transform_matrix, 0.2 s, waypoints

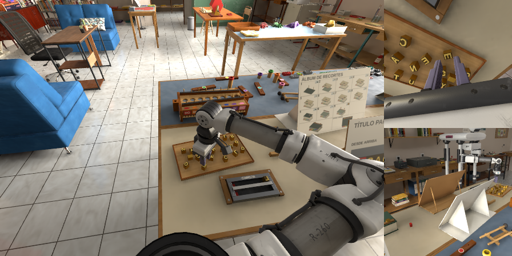R 620 -116 77, 1 0 -100, -73 68 -1, 24. Base. Head -8 43. Camera 252 -11 601, 72 -10 -69, -14 -99 0
matrix: -0.683 -0.730 0.005 0.620 -0.730 0.683 -0.004 -0.116 -0.001 -0.007 -1.000 0.077; gripper: 0.024
base: 0.000 0.000 0.000
head: -0.141 0.755

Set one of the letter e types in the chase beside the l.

matrix: -0.687 -0.726 0.009 0.621 -0.726 0.687 0.005 -0.111 -0.010 -0.003 -1.000 0.061
